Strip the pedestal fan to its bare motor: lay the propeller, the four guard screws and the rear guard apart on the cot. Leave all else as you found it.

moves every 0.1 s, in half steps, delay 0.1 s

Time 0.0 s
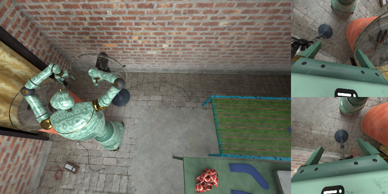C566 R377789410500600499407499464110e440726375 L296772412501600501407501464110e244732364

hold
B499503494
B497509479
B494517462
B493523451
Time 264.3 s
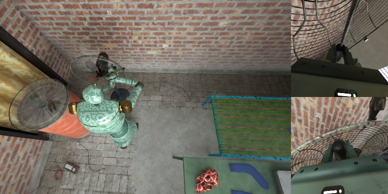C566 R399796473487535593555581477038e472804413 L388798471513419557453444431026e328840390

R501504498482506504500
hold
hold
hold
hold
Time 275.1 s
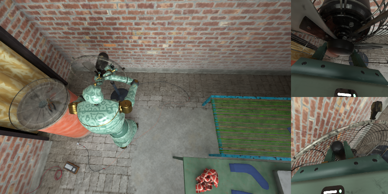C566 R395788470502541591561572466026e458800418 L340838472467553578584555499073e303836390

R484484491501506491500
R494492495 L498498499500500503500
hold
hold
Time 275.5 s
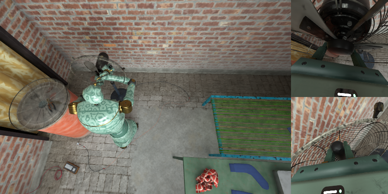C566 R393786469506541591563569465026e453800419 L340838472464551578581559499073e304836390

hold
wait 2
R501500498
hold
hold
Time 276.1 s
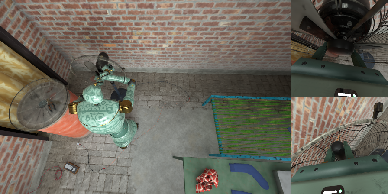C566 R393787469506541591563570465026e453800419 L340838472464551579581559499073e304836390

R501498498
hold
hold
R496500499
R492504501
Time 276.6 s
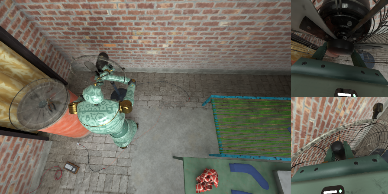C566 R393787469506541591563570465026e453800419 L340838472464551579581559499073e304836390

R492504501
R494504498
R494504498
R494502498
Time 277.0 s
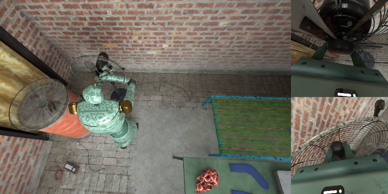C566 R392788469506541591563569465026e452800419 L340838472464551579581559499073e304836390

R497500498
hold
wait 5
R497498498
hold
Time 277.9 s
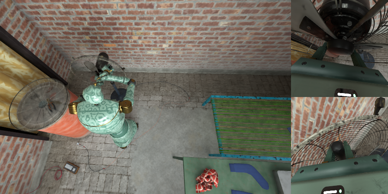C566 R392788469507541591563570465026e452800419 L340838472464551579581559499073e304836390

R500498497499498502500
R500498497
hold
R500496497
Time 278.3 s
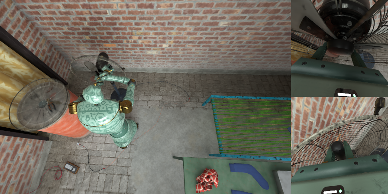C566 R391788469506541591563570465026e452800419 L340838472464551579581559499073e304836390

R505490496
R510486497
R508490499499498502500
R504496498498498503500
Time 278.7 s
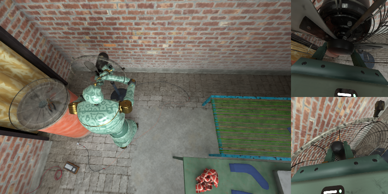C566 R393786469505541591562570465026e453799419 L340838472464551579581559499073e304836390

R501498498
hold
hold
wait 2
R498502496
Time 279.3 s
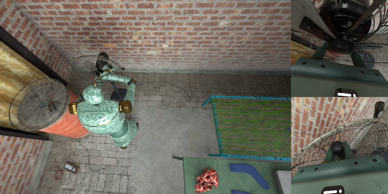C566 R393786469504542591562570465026e454799419 L340838472464551579581559499073e304836390

R497504498
R497504498
R497502498
hold
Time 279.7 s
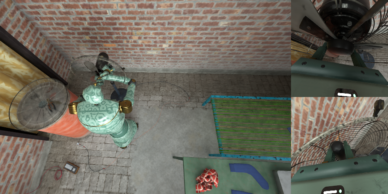C566 R393787469504542591562570465026e454800419 L340838472464551579581559499073e304836390

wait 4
R498500499
R496502499
hold
hold
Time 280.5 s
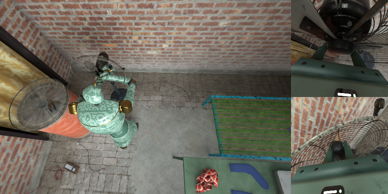C566 R392788469504542591562570465026e453800419 L340838472464551578581559499073e304836390

hold
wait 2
R496496505508486496500
R493494512516472495500
R493492512519468494500
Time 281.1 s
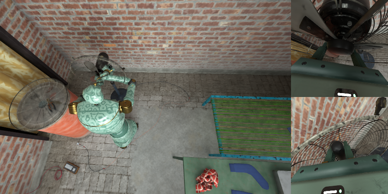C566 R392788470502540592564570468026e455799419 L339838472465551579581559498073e304836390

R493492510520470493500
R492492504522472494500
R493494502522472494500
R492494497525474493500
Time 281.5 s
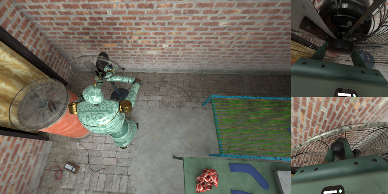C566 R390787472483526595570571494026e469795417 L339838472464551578581559499073e304836390

R491494491527476493500
R492494487527478493500
R493494485526478492500
R492496484526478492500
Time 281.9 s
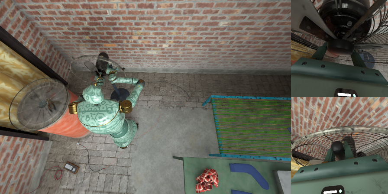C566 R389785471465506593572566523026e480795413 L339838472464551578581559499073e304836390

R493496483527480490500
R493498480527480490500
R493498480527480490500
R493500480527480490500
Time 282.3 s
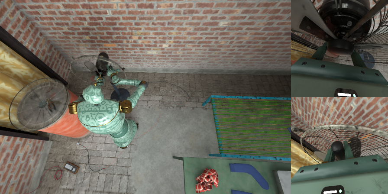C566 R388784467451488586569555547026e487797409 L339838472464551578581559499073e304836390

R491500481525482489500
R494502488516488492500
R496502495
hold
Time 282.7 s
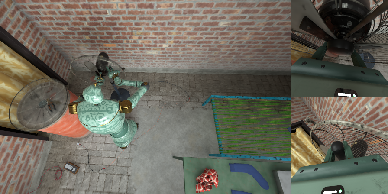C566 R387784464442478578566543562026e490798407 L339838472464551578581559499073e304836390

hold
hold
R495502494508496496500
R493502485517490493500
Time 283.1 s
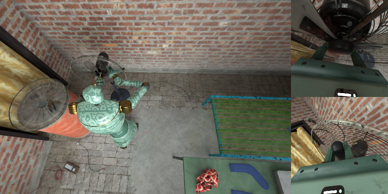C566 R386784464441477578566542562026e490798407 L339838472464551578581559499073e304836390

R491502481523486492500e511500491
R490502483524484490500
R490502483524482488500
R490504483524482488500
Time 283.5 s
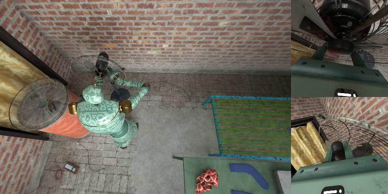C566 R385783460432467566560527575026e492798404 L339838472464551578581559499073e304835390

R490504483524482488500
R491504486524482488500
R489504487522480486500
R491506489522480486500
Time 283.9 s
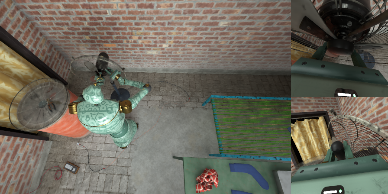C566 R384783455420461546548504587026e494799402 L339838472464551578581559499073e304835390

R491506489522480486500
R490506490523480485500
R490506490523480485500
R490506490523480485500
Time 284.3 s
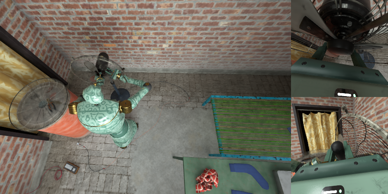C566 R383784452411462526534484593026e494792404 L339838472464551578581559499073e304835390

R490506490523480485500
R490506493523480485500
R492506494522478486500
R494506495519480487500
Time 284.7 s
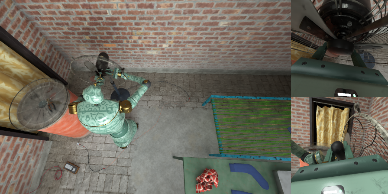C566 R382785450406467508519467593026e493785407 L339838472464551578581559499073e304835390

R492504497513488489500
hold
R493502502501498498500
hold
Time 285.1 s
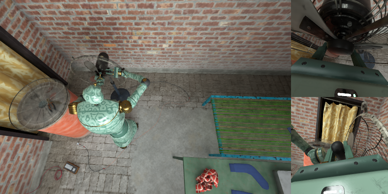C566 R382785449404471498510460591026e490781409 L339838472464551578581559499073e304835390

hold
R498496499
R504490495
R507484490
R512482484
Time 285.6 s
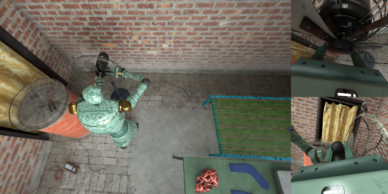C566 R383784449404472498510460591026e492780408 L339838472464551578581559499073e304835390

L500496493
R504494495 L501498488
L501498488
L501496488
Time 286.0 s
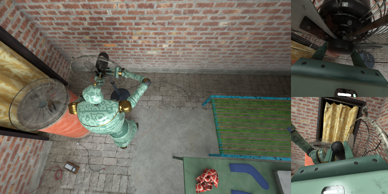C566 R384783447404472498510460591026e493779407 L339838471464551578581559499073e304836390

R500498497 L501496491
hold
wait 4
R503498500
hold
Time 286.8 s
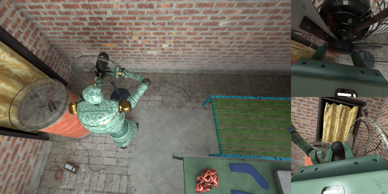C566 R384783447404472498510460591026e493779407 L339838470464551578581559499073e304836389

hold
hold
R522484486
R548468475
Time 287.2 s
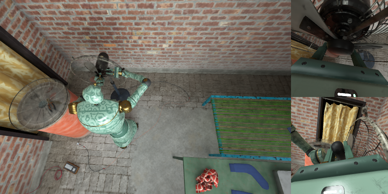C566 R385782447404472498510460591026e495778406 L339838470464551578581559499073e304837389

R571462467
R581464467
R581470470
R574480473500500500500
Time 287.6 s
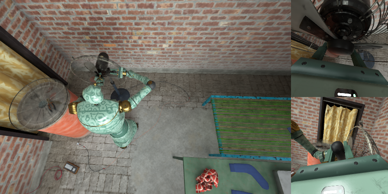C566 R402774440404472498510460591026e507774394 L339838470464551578581559499073e304836389

R560496482490508503500
R545508489478518506500
R532522496474522508500
R524532500473524507500
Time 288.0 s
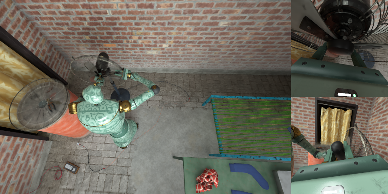C566 R412776438406470513522472594026e515776382 L339838470464551578581559499073e304836389

R520536503473522507500
R520536503473522507500
R522536501473524507500
R522538501474524506500
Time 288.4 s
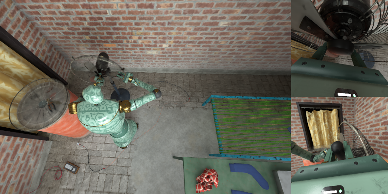C566 R417784439412470535539494592026e519781375 L339838470464551578581559499073e304836389

R522538501473524507500
R522538501473524507500
R525538503473524507500
R528538506473522507500 L502498497
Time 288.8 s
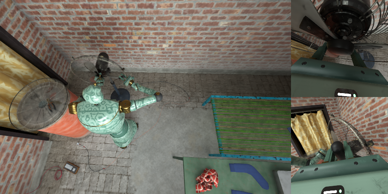C566 R421792440420474554553512584026e520784370 L339838470464551578581559499073e304836389

R531538508475522504500 L502498487
R533540509476524500500 L502498474
R536542511480524490500 L501496468
R539544514481524481500 L501496468500500500500
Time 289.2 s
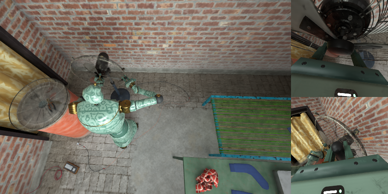C566 R428801442431485571566528570026e522785365 L339838467464551578581559499073e303838387

R544546517482524477500 L501498468
R545546516483522475500 L499498464
R549544518483522475500 L497498453
R549544521483524475500 L496496440
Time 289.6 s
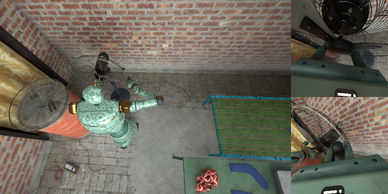C566 R437812446444506582581523553026e523784361 L339838459464551578581559499073e303840383

R550546519483524475500 L497498433
R552546520483524475500 L496500430
R553544519482524477500 L496498430
R551544518482524477500e498492516 L495498435
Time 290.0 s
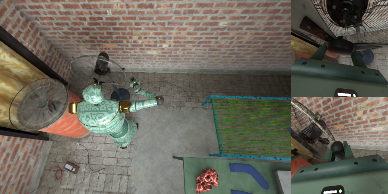C566 R448822451462526589592513536026e523783360 L338838445464551578581559499073e303846374

R551544518483524475500 L498500459
R549540518485522477500
R530526510489514487500
R510508503
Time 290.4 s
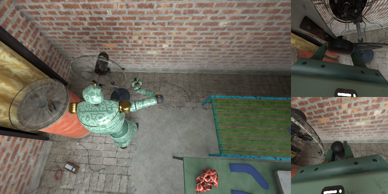C566 R459831455482542589598500519026e522782364 L338838439464551578581559499073e303849368

L500496497
R500498497500500500500
R498498499
hold
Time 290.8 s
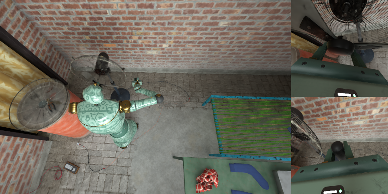C566 R459832454483543589598500519026e522782365 L338838438464551578581559499073e303849368

hold
B499497498
B498493496
L502496497 B497488493
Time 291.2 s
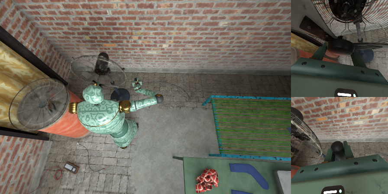C566 R460831454483543589598500518026e523782364 L339838438464551578581559498073e304849368

B496482490
B495477487
B493473484
B492469481
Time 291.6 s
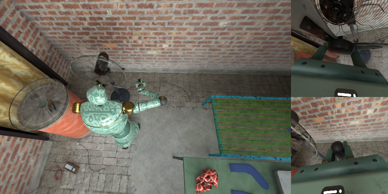C566 R475832449487543589599500514026e534782356 L353838438467551580581559495073e316849369

B491465479
B490462478
B489460476
B489457474
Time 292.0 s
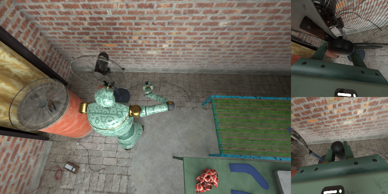C566 R499832438493543590600500508026e552782342 L377838436473551582580559490073e335849369

B489455473
B488453473
B487452472
B487453472
